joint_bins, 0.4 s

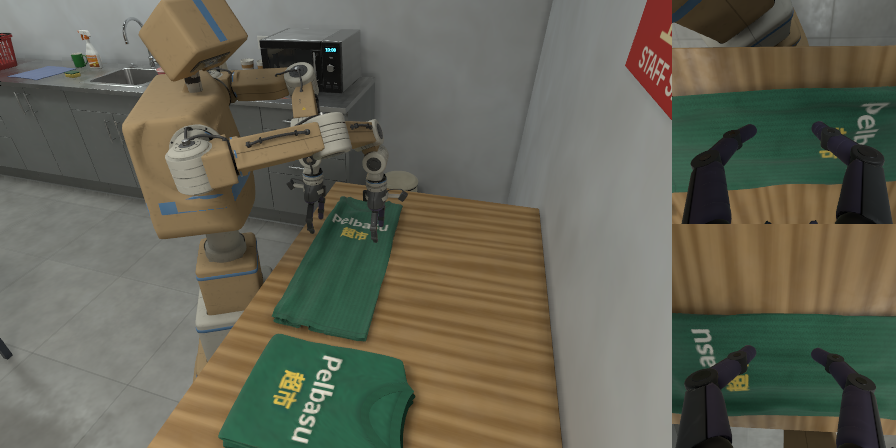R joints 96 -7 -122 56 -65 19 -86, 471 -95 118, 4 -2 -100, -46 -89 0, 65, tips 0 -41 146, 0 40 147. L joints 98 -15 -112 91 -66 6 78, 295 -6 118, 0 0 -100, 47 88 0, 64, tips 0 41 146, 0 -40 146. Torso joints 564. Base. Camera 184 -1087 845, 13 82 -56, 98 -18 -4

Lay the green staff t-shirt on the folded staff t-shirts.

104 118 114 102 143 125 122 132 128 128 128 128 128 128 105 123 109 108 140 115 115 130 128 128 128 128 128 128 128 128 128 128
